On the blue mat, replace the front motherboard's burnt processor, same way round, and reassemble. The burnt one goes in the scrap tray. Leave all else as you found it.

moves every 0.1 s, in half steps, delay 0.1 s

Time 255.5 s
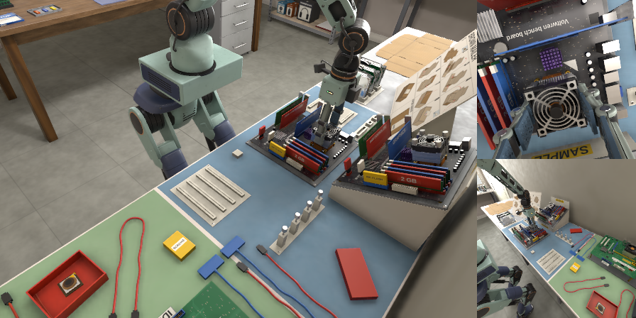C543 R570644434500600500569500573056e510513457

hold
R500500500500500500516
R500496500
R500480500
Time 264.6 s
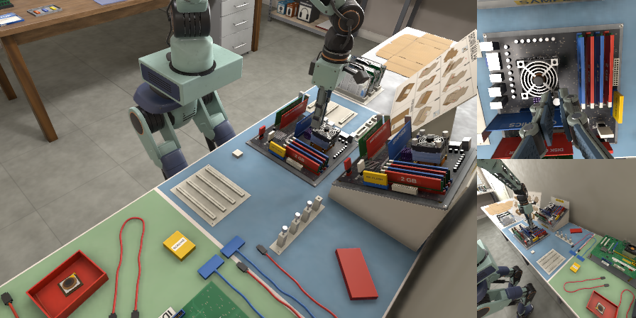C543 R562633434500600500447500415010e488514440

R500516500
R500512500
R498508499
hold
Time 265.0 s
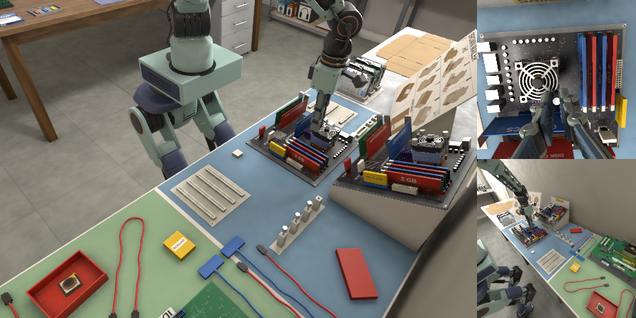C543 R562635433500600500447500415010e490515439

hold
R498508499500514500500
R498508499500536500500
R498508499500570500500
R500508500501602498500
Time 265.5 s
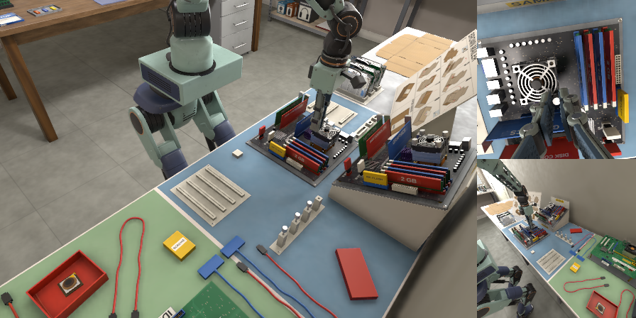C543 R562635433500600500437500422010e490514440

R500508500501616498500
R500508500501618498500
R500508500500618500500
R500506500501620498500
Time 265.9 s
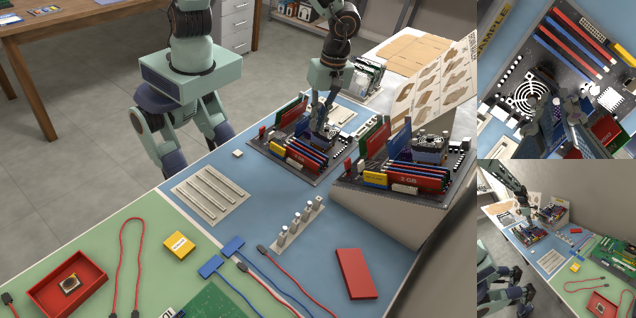C543 R562635433500600500400500492010e494511448

R500506500501622498500
R502506501501620498500
R503506500501620498500
R503506500501620498500
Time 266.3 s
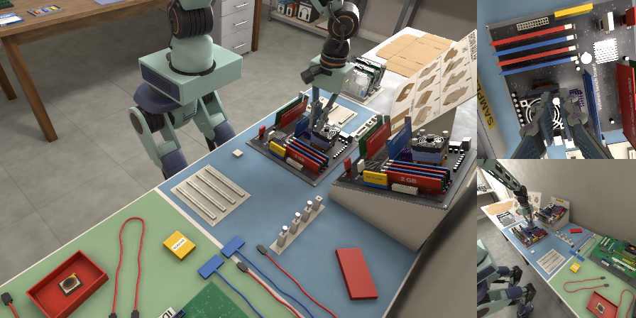C543 R562635433500600500431500573010e497508455

R503506500501620498500
R503506500501620498500
R503506500501618498500
R504506498501618498500
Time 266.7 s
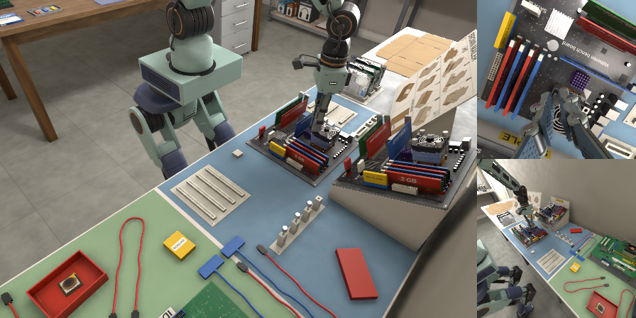C543 R561635433500600500514500599010e500507460

R504506498501620498500
R502506497501620498500
R502506497501620498500
R502506497501622498500
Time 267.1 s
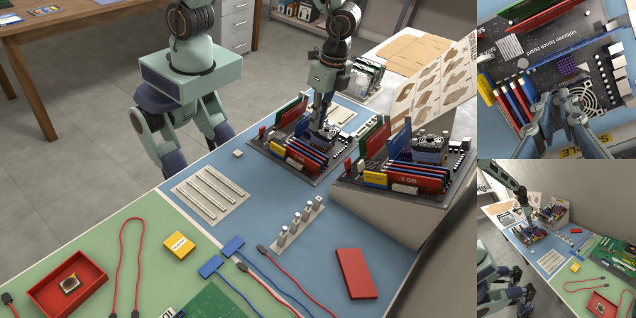C543 R561635433500600500585500552010e503507465

R502506497501618498500
R502504497501618498500
R502504497501618498500
R501504498500620500500
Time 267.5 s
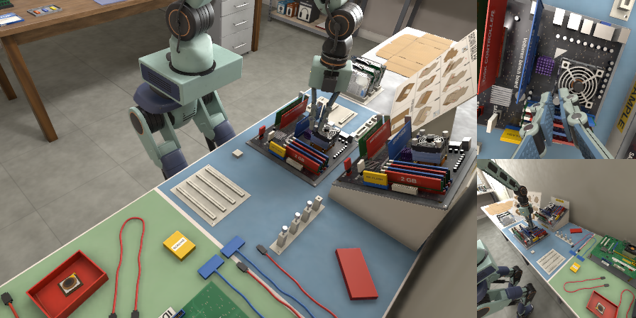C543 R562635433500600500594500466010e506507469

R501502498500620500500
R500500497500620500500
R500500497500620500500
R501498498500616500500e509502514
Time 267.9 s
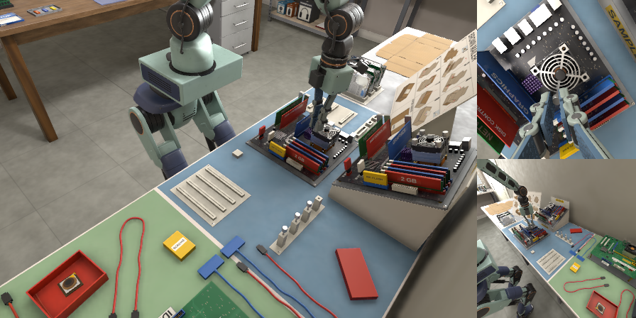C543 R562635433500600500531500405010e509507474

R501498498500606500500
R501496498501586498500
R501496498501552498500
hold
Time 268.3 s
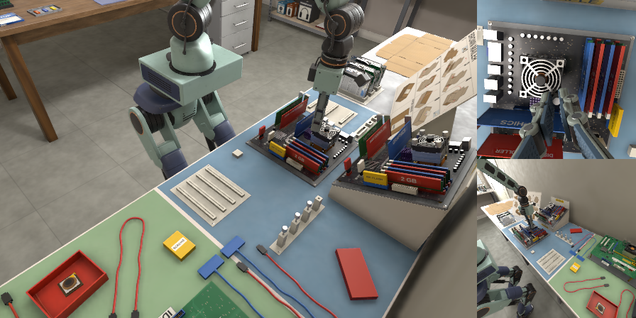C543 R562635433500600500455500411010e511508477

R500496500500502500500
hold
hold
R500496500500484500510
R500496500500464500508
